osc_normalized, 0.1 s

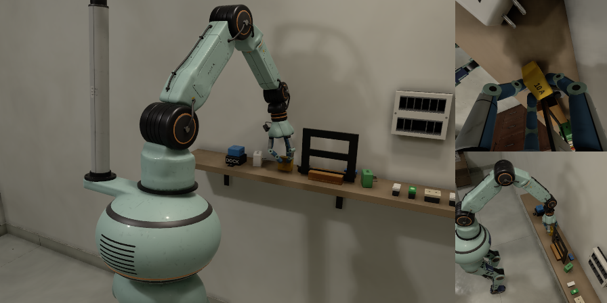R 497 -120 52, 1 -17 -99, 55 -82 14, 30, tips 0 -16 146, 30 18 150, -15 11 146. Base. Camera -827 -667 533, 82 49 -30, 51 -86 -1

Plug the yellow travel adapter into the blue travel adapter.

[-0.004, 0.033, 0.074, 0.000, 0.000, 0.079, 0.78, 0.000, 0.000, 0.000, 0.000, 0.000, 0.000, 0.000, 0.000, 0.000, 0.000, 0.000, 0.000]
